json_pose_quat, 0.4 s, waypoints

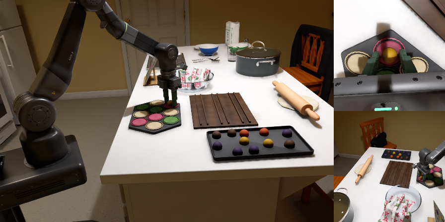R 598 60 31, 0 -1 -100, 27 -96 1, 42. Base. Camera 151 -953 503, 35 84 -42, 91 -42 -7
{"arm": {"position": [0.598, 0.060, 0.031], "rotation": [0.004, 0.991, 0.137, -0.001], "gripper": 0.042}, "base": [0.000, 0.000, 0.000]}

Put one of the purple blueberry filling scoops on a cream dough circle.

{"arm": {"position": [0.597, 0.036, 0.071], "rotation": [0.000, 0.991, 0.137, -0.001]}}
